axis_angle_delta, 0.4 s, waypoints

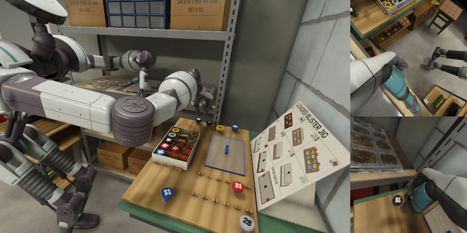R 834 166 939, -2 4 -100, 91 42 0, 11, tips 21 36 153, 24 80 155, 8 54 93. L 383 347 984, -73 14 -67, -51 53 67, 119, tips 21 14 152, 30 -130 154, 6 -130 154. Base. Camera 645 -735 1352, 3 90 -44, 100 -2 4

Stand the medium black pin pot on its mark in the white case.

right position: -0.9 2.0 -3.5; gripper: 1.1; thumb: 0.0 0.0 0.0; index: 0.0 0.1 0.0; middle: 0.0 0.0 0.0
left position: 0.0 0.0 0.0
base: 0.0 0.0 0.0
